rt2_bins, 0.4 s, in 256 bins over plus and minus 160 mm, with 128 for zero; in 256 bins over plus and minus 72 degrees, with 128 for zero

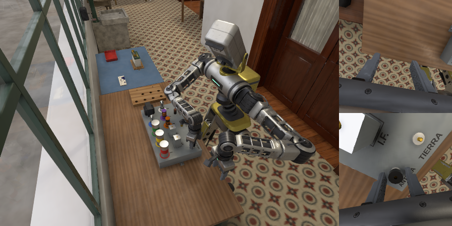R 310 141 84, 0 0 -100, -76 -64 0, 37. L 324 403 207, 0 0 -100, -6 -100 0, 60. Base. Camera 697 768 1020, -27 -68 -69, -92 38 -2

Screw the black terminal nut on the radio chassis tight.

0 128 128 128 128 128 213 167 128 128 128 128 128 128 116 128 128 128
